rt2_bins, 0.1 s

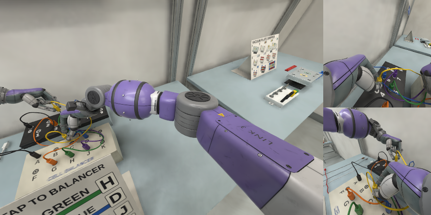R 359 351 143, -55 32 -77, 50 86 0, 1, tips 15 37 124, 16 59 125, 6 45 62, -11 43 55. L 492 476 157, -17 -62 -77, -97 26 0, 1, tips 15 -36 124, 16 -58 125, 7 -45 62, -11 -44 55. Base. Head 0 46. Camera 147 0 512, 70 0 -72, 0 -100 0

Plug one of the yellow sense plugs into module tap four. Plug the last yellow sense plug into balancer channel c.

0 128 128 128 128 128 128 255 128 128 128 128 128 128 128 128 128 128 128 128 128 128 128 128 128 128 255 128 128 128 128 128 128 128 128 128 128 128 128 128 128 128 128 128
